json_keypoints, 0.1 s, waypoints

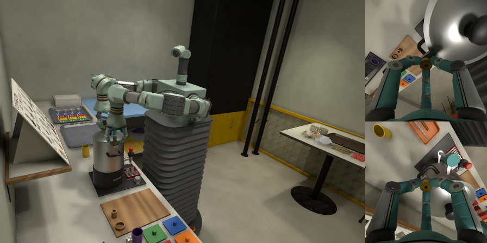R 468 -94 1062, -3 1 -100, -20 98 2, 20, tips 0 -18 145, 15 9 145, -16 10 145. L 489 106 1060, 2 -3 -100, -30 -95 2, 20, tips 0 18 147, 16 -10 146, -15 -8 145. Base. Camera 909 1034 1573, -63 -69 -35, -77 63 12
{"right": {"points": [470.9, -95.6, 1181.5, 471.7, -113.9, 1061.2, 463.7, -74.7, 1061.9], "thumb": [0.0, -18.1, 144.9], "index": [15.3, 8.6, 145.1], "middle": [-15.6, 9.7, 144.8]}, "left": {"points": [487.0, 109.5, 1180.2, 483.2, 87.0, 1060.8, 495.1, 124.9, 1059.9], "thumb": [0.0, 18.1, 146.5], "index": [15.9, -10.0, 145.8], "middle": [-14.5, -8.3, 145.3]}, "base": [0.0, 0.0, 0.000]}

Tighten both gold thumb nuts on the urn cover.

{"right": {"points": [469.7, -97.6, 1181.6, 460.9, -104.4, 1061.4, 476.6, -84.4, 1061.8], "thumb": [0.0, -7.0, 139.2], "index": [-2.7, 2.5, 136.1], "middle": [-0.3, -0.6, 135.8]}, "left": {"points": [492.0, 110.4, 1181.5, 479.7, 101.9, 1061.8, 503.0, 111.8, 1061.4], "thumb": [-1.0, 1.0, 137.5], "index": [-0.1, 3.9, 134.8], "middle": [3.4, -0.9, 134.7]}, "base": [-0.1, -0.1, -0.001]}
